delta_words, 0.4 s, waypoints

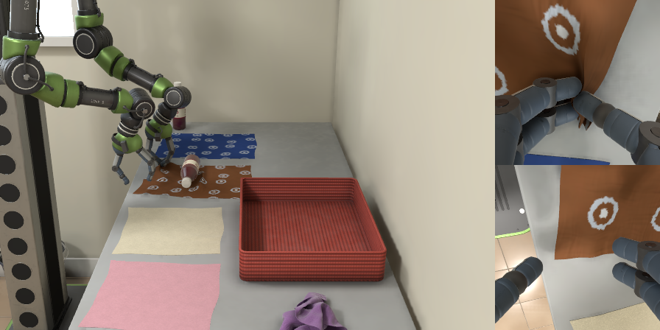R -334 738 1748, 21 98 0, 98 -21 -1, 57, tips 0 -38 145, 12 36 146, -12 37 147. L -290 768 1957, 3 100 0, -100 3 0, 0, tips 0 5 141, 12 -5 144, -12 -5 144. Base. Camera 1587, 0 37 93, 100 0 0

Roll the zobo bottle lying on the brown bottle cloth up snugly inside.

R left 17 down 20 ccw 1 tipright 13 open 20t500488500i500512500m500512500 L left 2 up 4t500484490i500515492m500514493 B500500500
